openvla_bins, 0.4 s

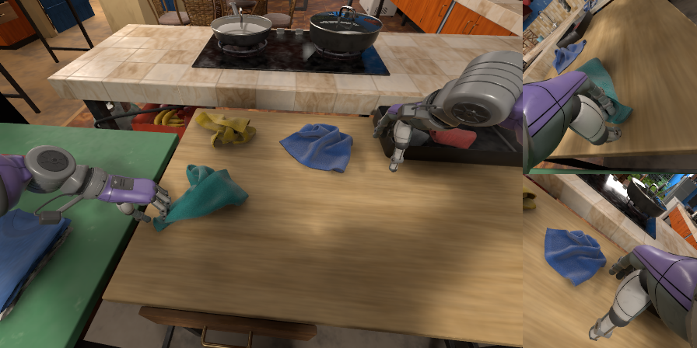R 276 -57 508, 0 66 75, 6 -75 66, 90, tips 15 -6 124, 21 99 126, 4 99 125, -13 100 122. L -261 103 558, 8 64 76, -96 25 -12, 20, tips 15 -30 124, 21 -66 125, 4 -64 125, -12 -63 121. Base. Head 0 49. Camera 1305, 0 -66 -75

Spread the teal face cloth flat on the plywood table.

128 128 128 128 128 128 240 128 128 128 128 128 128 128 128 128 128 128 128 130 128 128 128 128 128 17 127 124 128 128 133 128 128 132 128 128 133 128 128 128 128 128 128
